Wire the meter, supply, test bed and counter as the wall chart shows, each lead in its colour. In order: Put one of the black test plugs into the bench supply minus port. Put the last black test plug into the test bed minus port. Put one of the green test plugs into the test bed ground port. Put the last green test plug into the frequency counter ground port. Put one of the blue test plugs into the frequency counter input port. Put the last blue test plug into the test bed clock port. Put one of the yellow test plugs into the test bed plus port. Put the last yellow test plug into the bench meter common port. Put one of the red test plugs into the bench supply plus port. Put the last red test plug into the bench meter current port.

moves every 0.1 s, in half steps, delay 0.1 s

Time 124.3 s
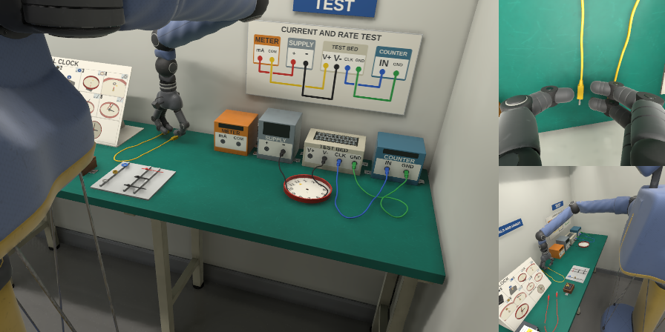C529 R432658605502600504417500556023t500476658i515522660m485522660e497527530

R497522499e492516501
R497512497e491506504
hold
hold
Rt500504500i500497501m500496500
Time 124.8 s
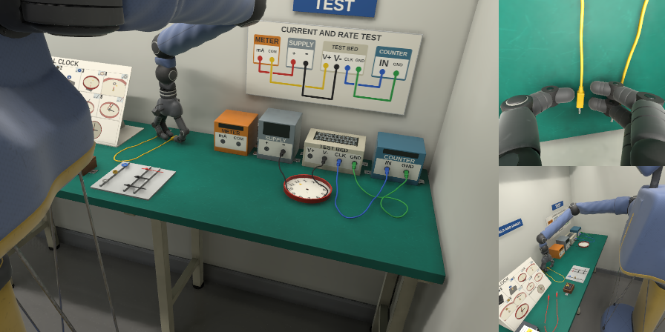C529 R432663605502600504418500557023t500477658i515522659m485522660e496529530

Ri500496501m500495500
Rt500504500m500495500
Rt500503501i500496501m500495500
R500500496t500503500i500496500m500495500
Rt500503500i500496501m500495500
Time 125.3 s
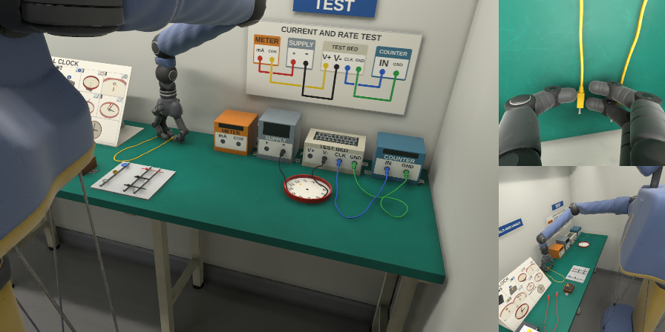C529 R431663605502600504418499557015t500481658i515520660m485517660e496529530

Rt500503500i500496501m500495500
Rt500498500i500496501m500501500
Ri500495500
Ri500495500m500501499
Ri500495500
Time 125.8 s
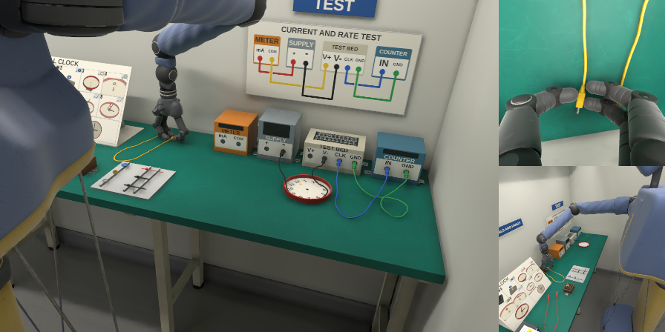C529 R432663605502600504418499557011t500482659i515515660m485515660e496529530

Ri500496501
Ri500496500
Ri500496500
Ri500495500
Rt500508497i500495498m500494498
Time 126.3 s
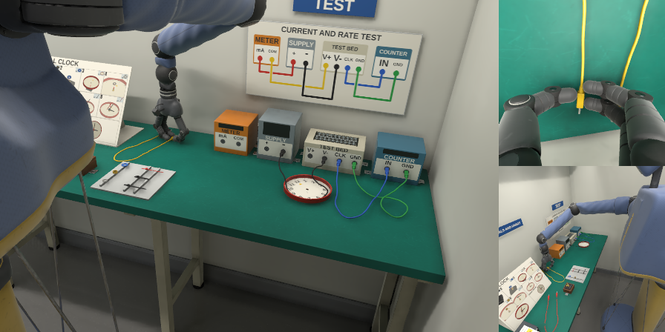C529 R432663605502600504418499557009t500481658i515511660m485515660e496529530

Rt500516492i500490494m500488494
Rt500522487i500485490m500483490
hold
Rm500484491
Ri500484491
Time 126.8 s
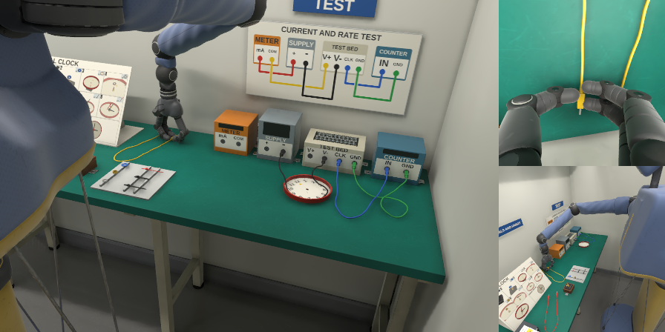C529 R432663605502600504418500557004t500485658i515509659m485513659e496529530

Rm500483491
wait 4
R499476496
R501454491
R510432475502498499500
R518424452499496498500
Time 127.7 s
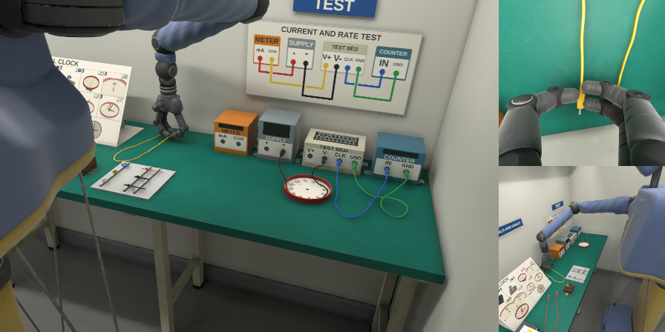C529 R433656603503600505417499556003t500485658i515509659m485513659e500525529

R527416432499496498500e559446471
R535414418497494499500
R545418410497492499500
R553422409497492497500
R567432412495494498500e576452441
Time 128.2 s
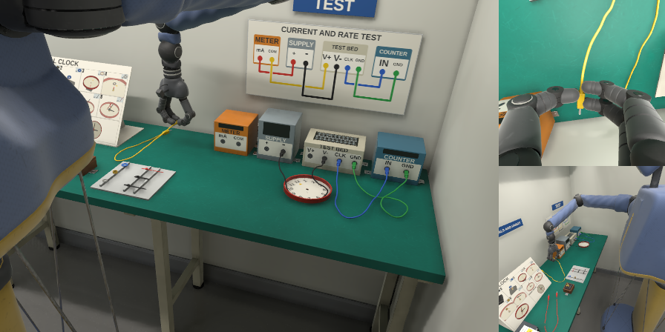C529 R443635582504600506414501551003t500485658i515509659m485513659e519511517

R580442413495494498500
R593456417497494497500
R601466423497492497500
R606478429497492497500e580486412
R610484434497492499500e576488407
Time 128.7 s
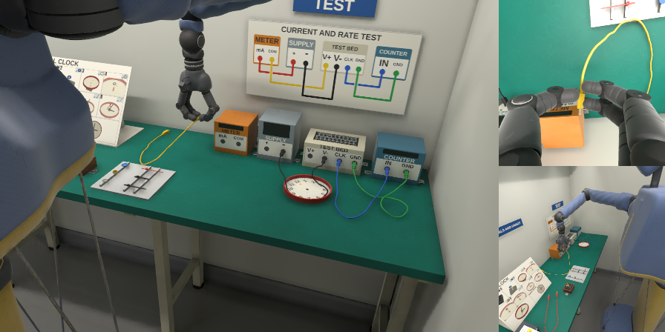C529 R468625562506600504411503546003t500485658i515509659m485513659e542503495

R613490437497494499500e573494401
R614492439497494497500e569502401
R613498442499494496500e561506402
R615502443499492496500e554504402
R614508446498492494500e548508407
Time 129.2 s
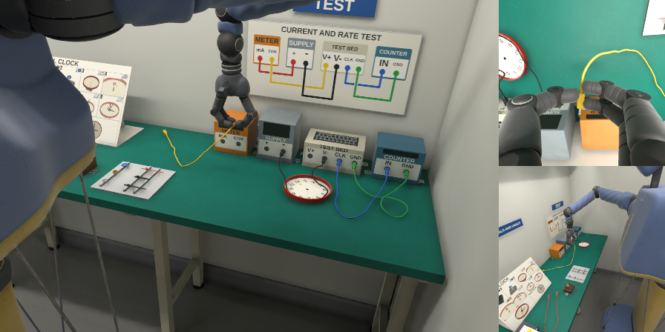C529 R498624546507600504408505540003t500485658i515509659m485512659e559502468

R615510447498494494500e542512409
R614520452499494496500e537518411
R613532454499494496500e534520414
R604552464499492496500
R596566476499492496500
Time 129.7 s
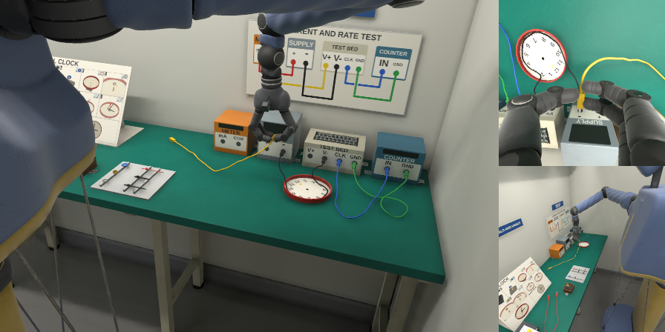C529 R529632534509600502406508534003t500485658i515509659m485512659e569506446

R583576487500494496500
R573572495
R560564500501498497500
R548550503e500516506
R533538509
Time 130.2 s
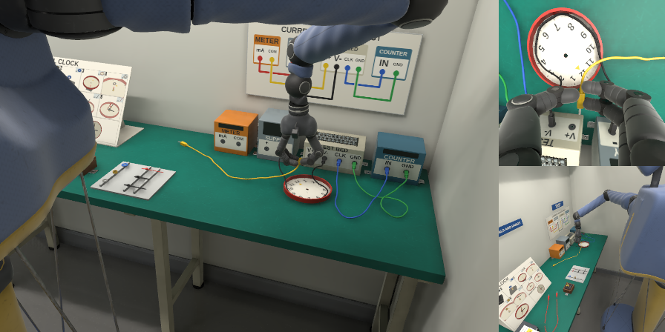C529 R546650533511599502405510531003t500485658i515509659m485512659e570512442

R520526512
R507512508
hold
hold
hold
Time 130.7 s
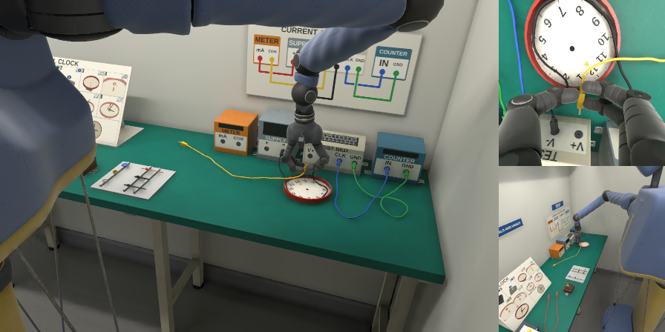C529 R551655535511599502405510531003t500485658i515509659m485512659e570514444

hold
R497498499
hold
hold
hold
R503492520499498498500
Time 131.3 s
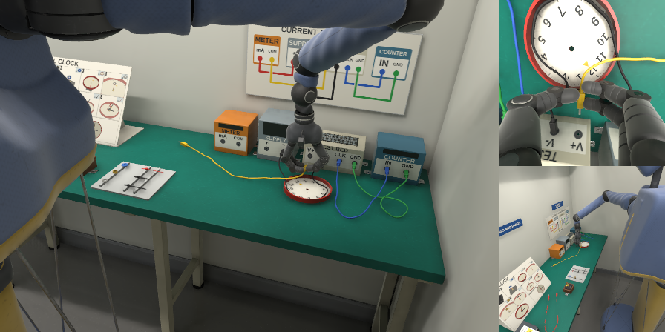C529 R550655535511599503405510531003t500485658i515509659m485512659e570514444

R509488539497496499500
R510490548
R509494541
R510496532
R507496525
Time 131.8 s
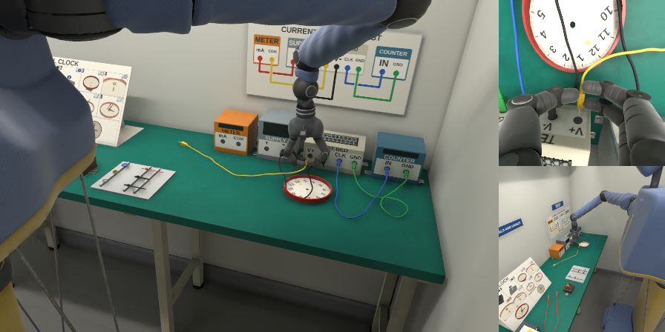C529 R553654544511599501405511529003t500485658i515509659m485512659e567514451

R506498521
R505500519
R503500514
hold
hold
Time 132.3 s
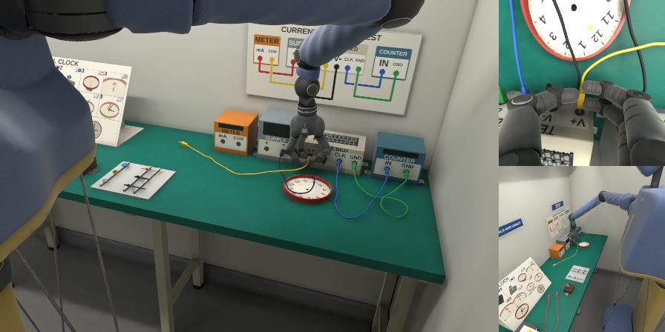C529 R555654548512599501405511530003t500485658i515509659m485512659e566515455

hold
hold
R500496511e494496517
R503496518e491496521
R505496524
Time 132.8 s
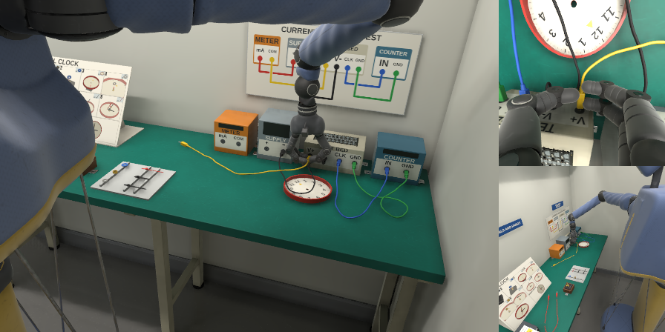C529 R555654550512599501405511530003t500485658i515509659m485512659e565514457

R507498529
R508498531
R507498529
R507498529
R506498526
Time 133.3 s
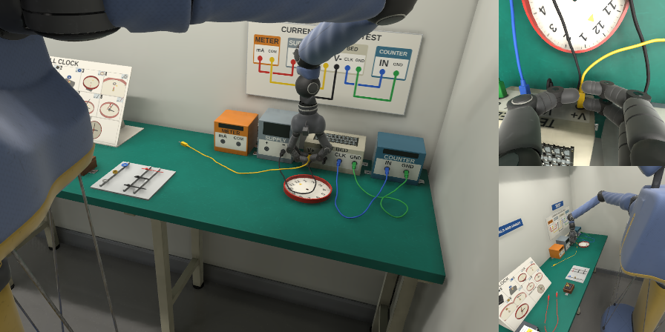C529 R556654551512599501405511530003t500485658i515509659m485512659e564514459

R501498515
R499498503
R499498503
R497498503
hold
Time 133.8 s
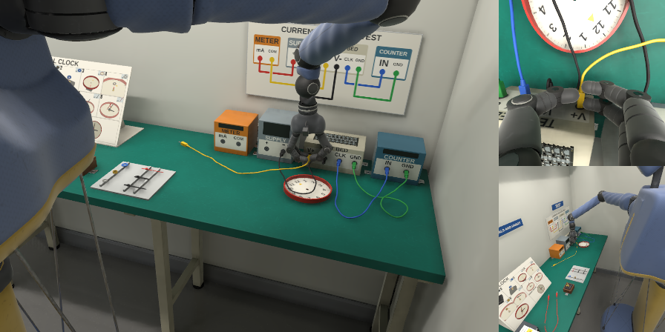C529 R556654551512599502405511529003t500484658i515509659m485512659e565514458

hold
R496498501
R495498498
R494498496
hold
hold
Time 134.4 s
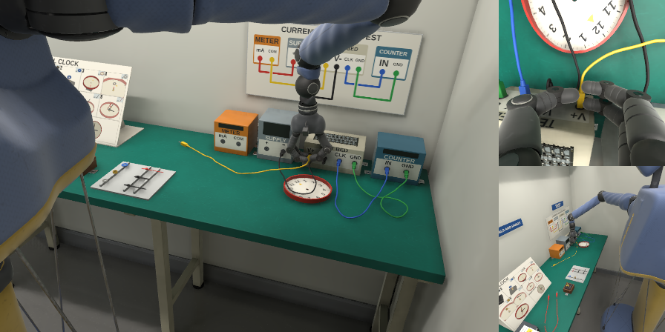C529 R556654551512599502405511529003t500484658i515509659m485512659e565514457

R497496497500500500500
hold
Rt500520487i500484491
hold
R497496499
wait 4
R497498497t500514492i500491495m500489494
R496498495500498500500t500502498i500503499m500500498
Rt500495501i500511501m500507500
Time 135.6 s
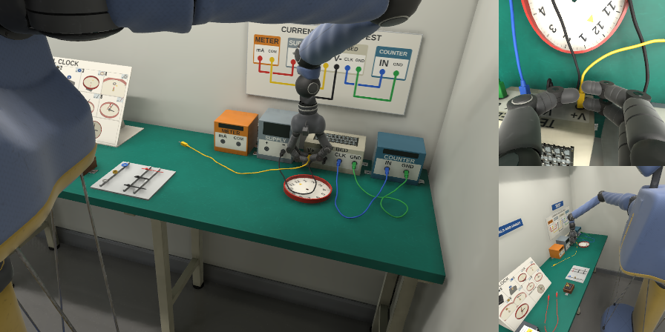C529 R556654551512599501405511530004t500484658i515509659m485513660e565514457

Rt500493501i500512501m500508500
R495498498t500493501i500510502m500507501
R497500499t500494501i500504501m500503501
Rt500495501
Ri500499500
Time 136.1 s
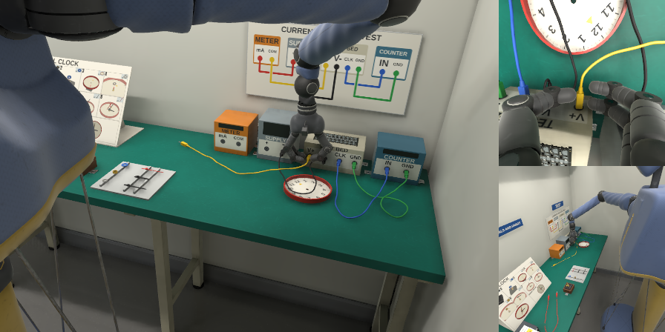C529 R555654551512599501405511529019t500479658i515521660m485521660e565514458

hold
hold
R501500497t500496502
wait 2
Rt500496503
hold
R500496496t500492503i500504500m500503500
R498478490t500492502
R495458481t500492502i500503500
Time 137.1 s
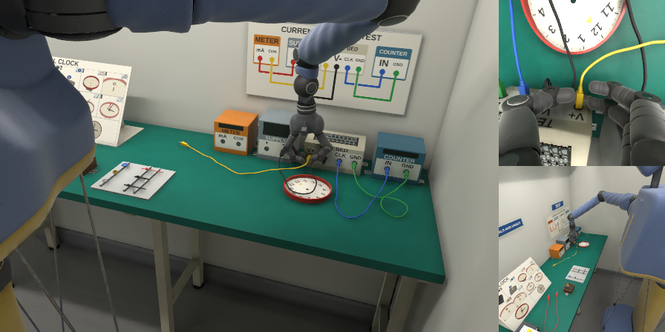C529 R555653550512599501405512529024t500475660i515521660m485522660e565514456

R485440461t500496500
R468434446500496500500t500500499
R437432447500488500500t500504499e514476454
R408440462501480502500t500505499e504478483
R387458490499474503500e494484517
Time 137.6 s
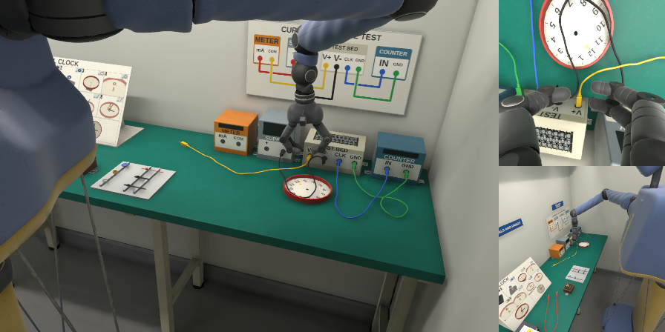C529 R549640541512599503404511525029t500471660i515523660m485523660e569509446

R377476513497472503500t500502499e483488551
R369490527497470503500e474498572
R374490534500468504500e473496570
R372494534500468504500e466498579
R373494532498470505500e461502583
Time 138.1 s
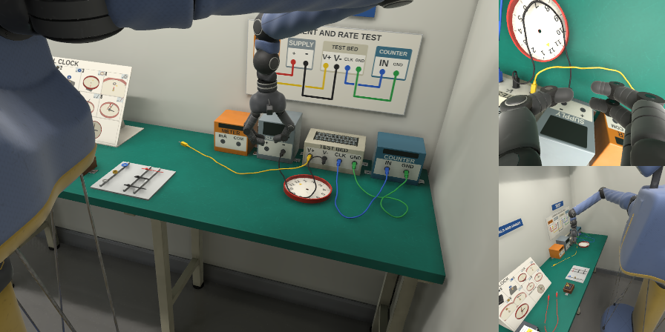C529 R515634545509599506400509497026t500475658i515523660m485523660e563505462

R372496534498470505500e458502585
R377496537500470504500e453500584
R376498541500468504500e448504587
R375500544500468504500e440504589
R380504544500470504500e437508586
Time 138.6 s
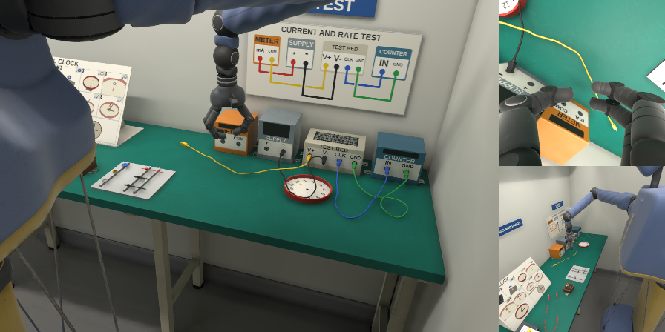C529 R482634556504600506405506469026t500475658i515523660m485523660e549505486

R382504550500470504500e430510587
R389510558499470503500e426514586
R397514567499470503500e421516584
R416524577500470504500e425520572
R441532581500472504500e431524561
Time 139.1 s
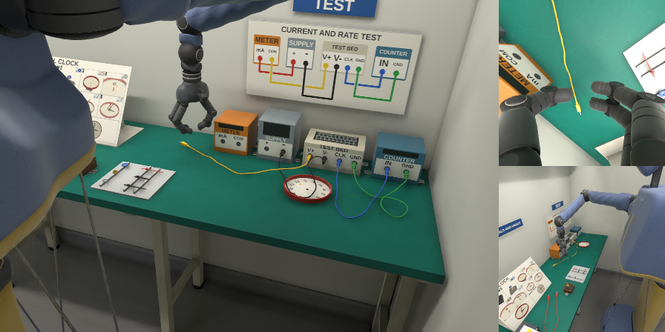C529 R455636569501600504415503447026t500475658i515523660m485523660e532506506

R470530578501478502500
R482524571501482502500
R493528554501484502500
R497518542503488501500
R498508522
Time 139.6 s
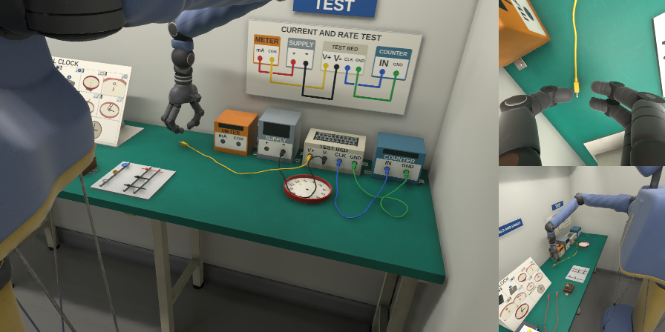C529 R446646590497600502429500430026t500475658i515523660m485523660e517512519

R498500505502498499500
hold
hold
hold
hold
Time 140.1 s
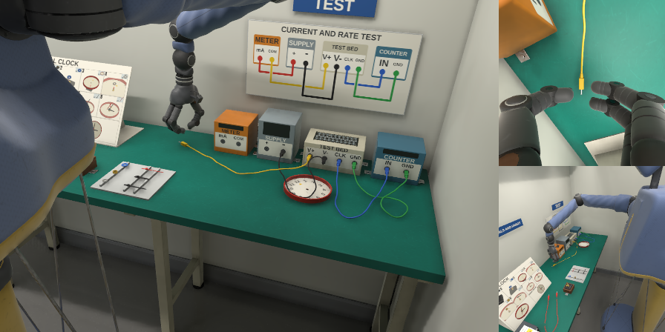C529 R446646592497600503430501429026t500475658i515523660m485523660e516512519

hold
hold
R499496496
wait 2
R497500499i500499500m500499500
R499514498500498500500m500498499
R499530498500496500500t500503499i500497499m500497499
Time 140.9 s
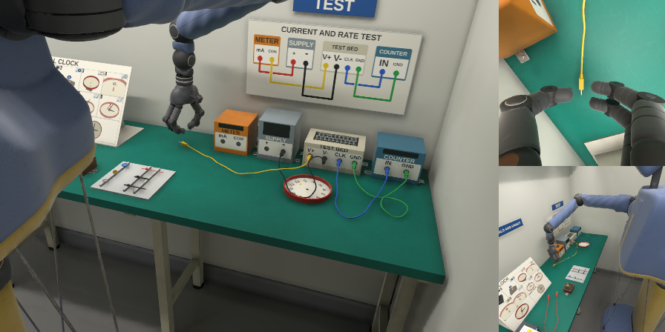C529 R446647591497600503430501428025t500475658i515523660m485523660e516512519

R500544496500494500500t500501499i500499499m500499499
R500550496500492500500t500501500i500499500m500500501e488532509
R500550496i500501501m500501501e490532506
R499544496500496500500e491528504
R499532496
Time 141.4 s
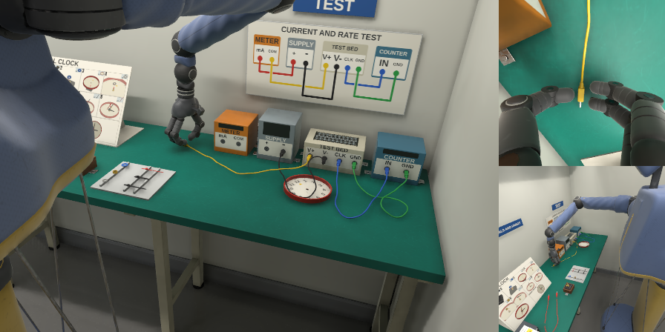C529 R447660591497600502434500425023t500477658i515522660m485522660e514520521

R497522499
R499512498
hold
Rt500505501i500496501m500495500
hold
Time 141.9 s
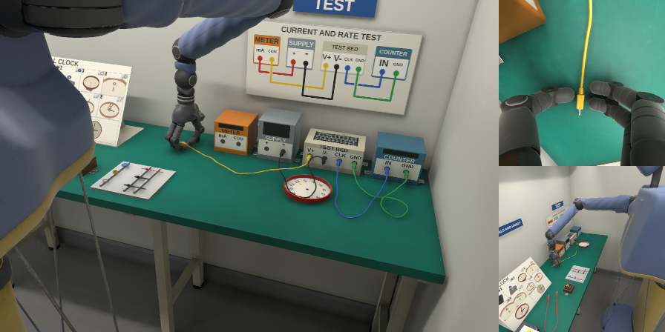C529 R447663591497600502434500425023t500477658i515522659m485522660e513522521

Rm500495500
Rt500504500i500495501m500495500
Ri500495500m500495500
Rt500503500i500495500m500495500
Rt500503500i500495500m500494500
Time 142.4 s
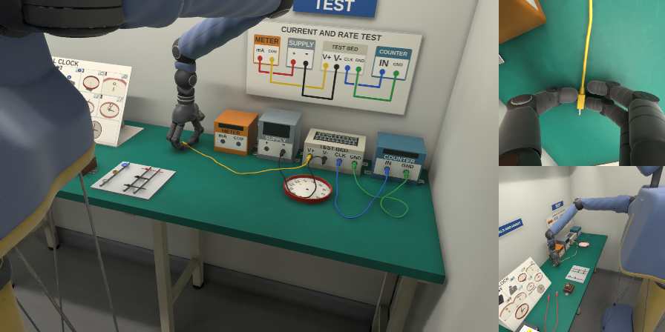C529 R447663591497600502434500425010t500483659i515516660m485514661e513522521

Rt500499500i500495501m500500499
hold
Ri500495500m500501499
Ri500495500
hold
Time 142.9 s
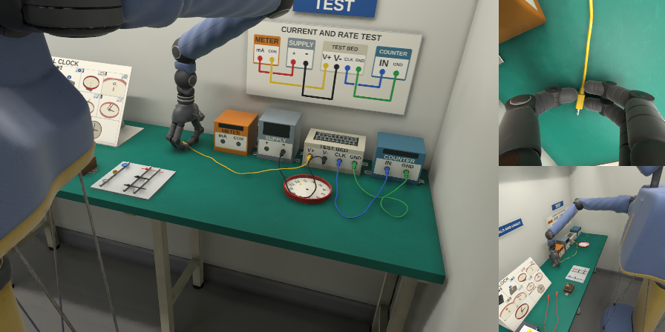C529 R447663591497600502434500425008t500482658i515511660m485514660e513522521

Ri500495500
hold
Rt500504499i500498499m500497499
Rt500512494i500492496m500491496
Rt500519489i500486492m500485492
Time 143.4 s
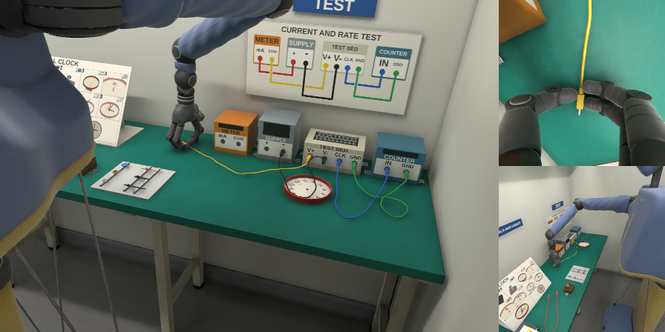C529 R447663591497600502434500425007t500482658i515510660m485513660e513522521

Rt500520487i500484490m500483490
Ri500484491
Ri500484491
Rt500519488
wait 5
R499478496500502500500
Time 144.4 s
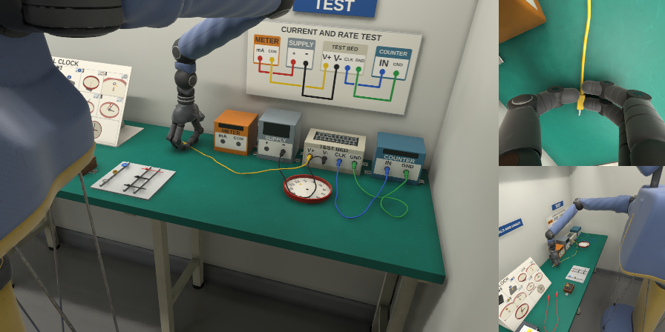C529 R447663591497600503434500425003t500485658i515509659m485513659e513522521

R500454494500504500500
R505432479500512500500m500484491
R511424457500520500500t500516491i500487494m500487494
R520416435500530500500t500515491
R527412419500538500500t500517489i500486492m500485492
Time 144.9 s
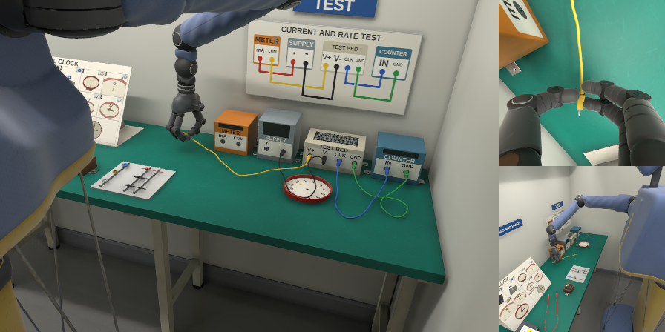C529 R450648583497600504424500435003t500485658i515509660m485513660e523514514

R533412412498542501500t500520487i500484490m500483490
R538414410498542501500i500483490m500482490e567456434
R548424409498542501500e566454427
R557436408498542501500
R571452406498544501500
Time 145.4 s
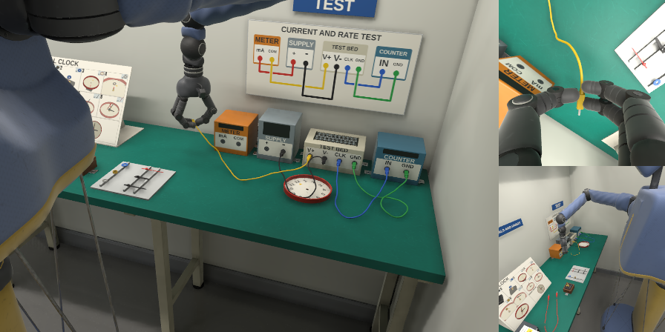C529 R460629562498600506407500464003t500485658i515508660m485512660e539504499

R583472408498544501500
R592494415498542501500e568506397
R591516429497542499500
R573552457497544499500
R552586491497544499500t500518489i500485492m500485492
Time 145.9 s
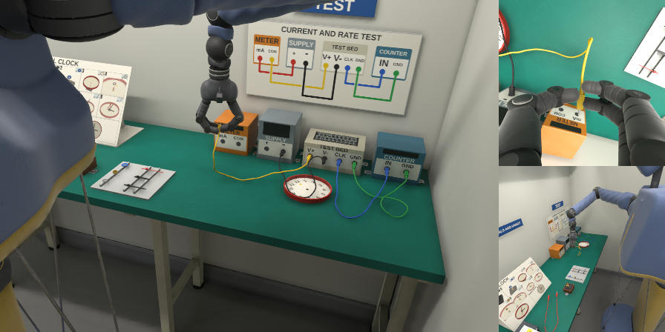C529 R482627541500600506400500502003t500485658i515508660m485512660e558504472

R526594522497536499500t500517489i500486492e492550518
R508584542499526498500t500519488i500484491m500484491e480542538
R497566548501514497500t500521486i500483490m500482490
R498552546502506499500
R498536535502502499500
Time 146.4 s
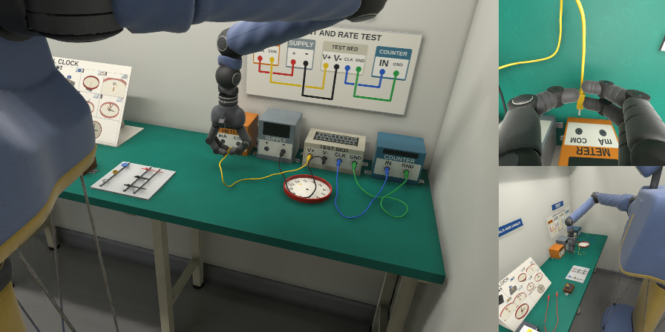C529 R488649549501600504404500527003t500485658i515508660m485512660e556515476

R501526525
R499514513
Rt500518488i500485491m500484491
Rt500515491i500488493m500487493
hold
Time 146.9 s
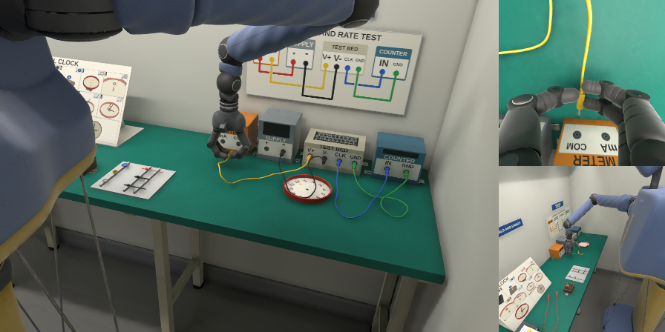C529 R488654554502600505404500528003t500485658i515508660m485512660e553519480

hold
R505494519500498500500e495494508
R511490541
R512490549500498500500
R509496541
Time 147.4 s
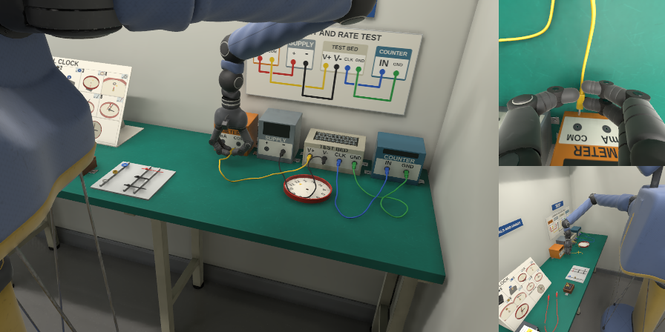C529 R490653560501600505404500527003t500485659i515508660m485512660e552518482

R508496533
R507496525
R506498521
R503500520
R501498513
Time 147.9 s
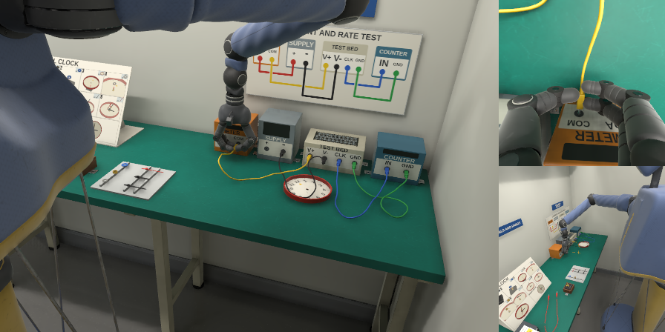C529 R493654568501600504404500526003t500484659i515509660m485512660e549519487

Rt500517490i500487492m500486492
Rt500519488i500485491m500485491
Rt500520487i500483490m500483490
R498496501t500521486m500482490
R501496508i500483489
R502496516
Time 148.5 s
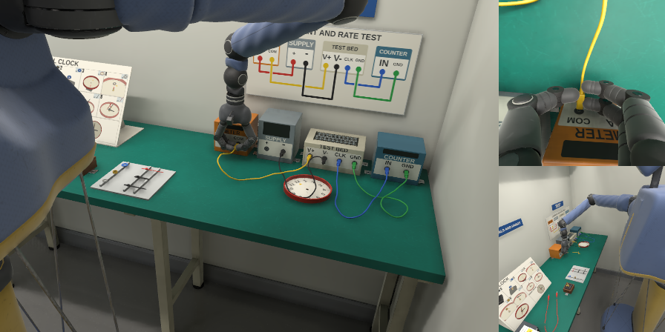C529 R493654569501600505404500527003t500485659i515508660m485512660e548519487

R504496522e487498518
R506496526
R506496528
R508496531
R508496531
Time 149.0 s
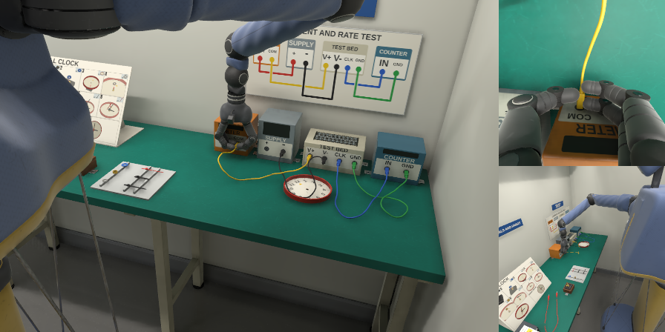C529 R494654571501600504404500527003t500485659i515508659m485512660e547518489

R506496528
R502498512
R498498501
R498498501
hold
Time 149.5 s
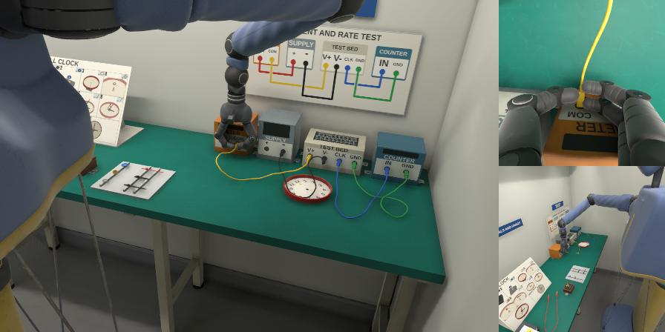C529 R494654571501600505404500527003t500484659i515509659m485512660e547518488

R497496503
hold
hold
R496498500
R496498495
hold
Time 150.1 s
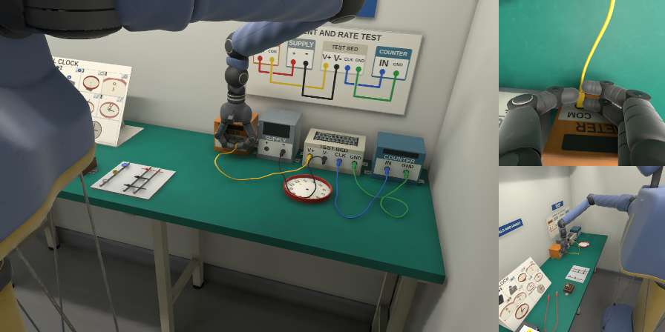C529 R494654571501600505404500527003t500484659i515509659m485512660e548518488

R496498495
hold
hold
R497496499
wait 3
R497496497t500520486i500484491m500484490
R496498495t500512492i500493496m500491494
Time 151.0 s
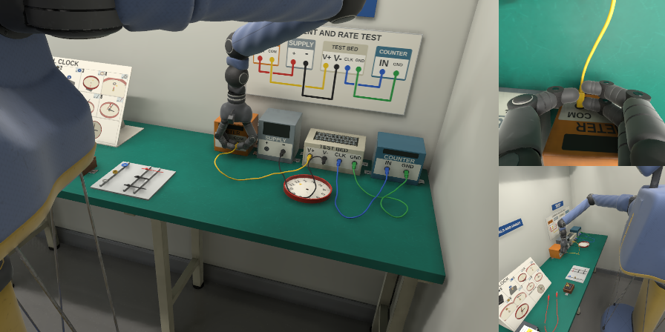C529 R494653571501600505404500527003t500484659i515509659m485512660e548518488

R495498493t500500498i500505500m500503498
Rt500494500i500511501m500508500
Rt500494500i500512501m500508499
Rt500494500i500510501m500507500
Rt500498500i500504500m500503500
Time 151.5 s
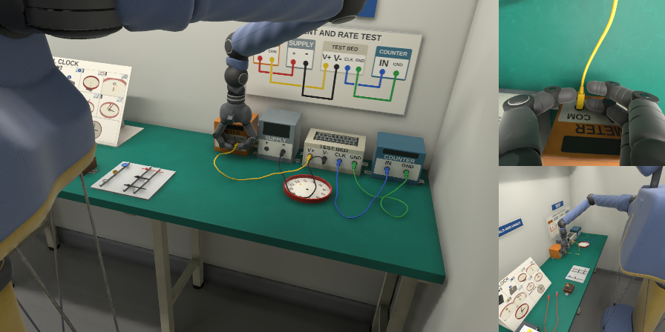C529 R493654570501600505404500527019t500478659i515520660m485520660e548518488

hold
Ri500499500m500499500
hold
hold
R497496499
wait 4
R497490497t500497500i500503500m500503500
R496470489
R489450476
